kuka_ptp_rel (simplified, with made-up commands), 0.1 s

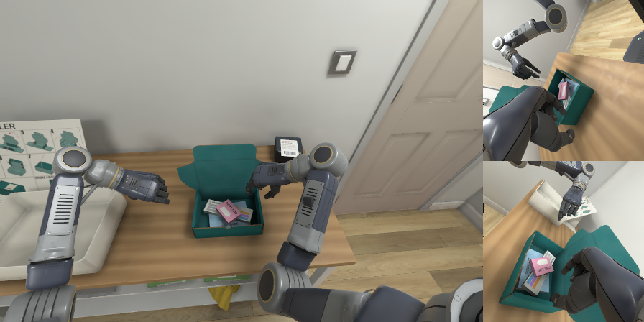R joints -31 37 49 101 24 -115 -78, 479 -97 156, 18 16 -97, 26 94 21, 23, tips 15 20 124, 15 73 126, 6 43 74, -10 40 66, -21 39 59. L joints 44 45 -38 81 77 -105 -99, 496 208 141, 32 -20 -93, 35 93 -8, 17, tips 15 -24 124, 15 -69 125, 6 -43 75, -10 -40 66, -21 -39 59. Torso joints 587. Base. Camera 115 -6 653, 72 -7 -69, -10 -99 0

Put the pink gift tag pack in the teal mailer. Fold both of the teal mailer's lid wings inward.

R: PTP_REL {A1 8.06, A2 -1.32, A3 -8.92, A4 -0.56, A5 6.24, A6 -0.12, A7 0.19}
R: GRIP(24.6)
R: SET_thumb({thumb_x 0.0, thumb_y 4.0, thumb_z 0.0})
R: SET_index({index_x 0.1, index_y -3.7, index_z 0.1})
L: PTP_REL {A1 -0.67, A2 2.40, A3 -1.37, A4 -1.38, A5 2.37, A6 0.22, A7 -2.40}
L: GRIP(16.9)
